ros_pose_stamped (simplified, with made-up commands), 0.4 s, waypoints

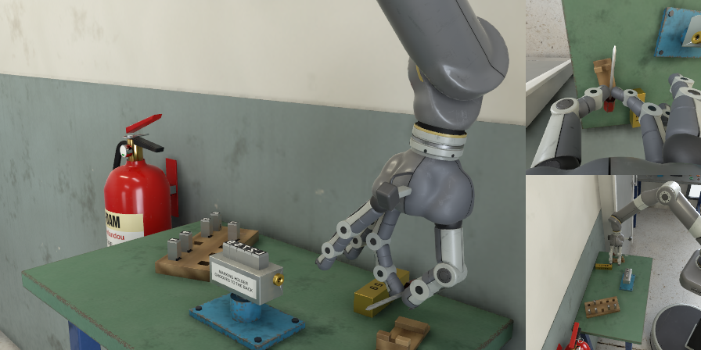R 639 85 81, -10 13 -99, -38 91 16, 0, tips 0 -18 175, 30 100 174, 0 6 176, -30 100 174. Camera 244 -449 377, 35 91 -23, 93 -37 0
pose: {position: {x: 0.6386, y: 0.0848, z: 0.0806}, orientation: {x: 0.198, y: -0.977, z: -0.074, w: 0.037}}
gripper: {position: 0.0000}
thumb: {thumb_x: 0.0000, thumb_y: -0.0178, thumb_z: 0.1750}
index: {index_x: 0.0303, index_y: 0.0996, index_z: 0.1744}
middle: {middle_x: 0.0000, middle_y: 0.0056, middle_z: 0.1762}
ring: {ring_x: -0.0303, ring_y: 0.0997, ring_z: 0.1744}

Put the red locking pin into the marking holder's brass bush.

pose: {position: {x: 0.5992, y: 0.0835, z: 0.0977}, orientation: {x: -0.118, y: -0.993, z: -0.007, w: 0.016}}
thumb: {thumb_x: 0.0000, thumb_y: -0.0106, thumb_z: 0.1724}
index: {index_x: 0.0303, index_y: 0.0952, index_z: 0.1760}
middle: {middle_x: 0.0000, middle_y: -0.0047, middle_z: 0.1717}
ring: {ring_x: -0.0303, ring_y: 0.0952, ring_z: 0.1759}
